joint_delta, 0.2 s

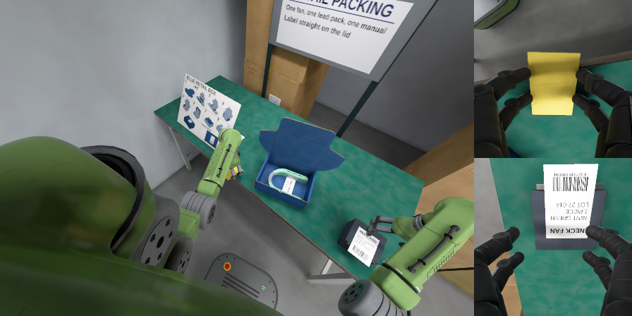R joints 27 -20 73 58 58 -146 -43, 436 -377 139, 0 0 -100, 26 97 0, 79, tips 18 -48 147, 18 48 147, -18 47 147, -18 -48 147. L joints 9 -5 47 54 39 -117 -89, 509 268 16, 1 0 -100, 49 87 1, 53, tips 18 35 146, 18 -35 146, -18 -35 146, -18 34 147. Torso joints 754. Base. Camera 98 31 791, 52 26 -81, 44 -90 0

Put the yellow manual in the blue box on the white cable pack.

R500500500500500500500501t500500500i500500500m500500500r500500500 L502494503503502497500499t500499500i500500500m500500500r500499500 B500500500
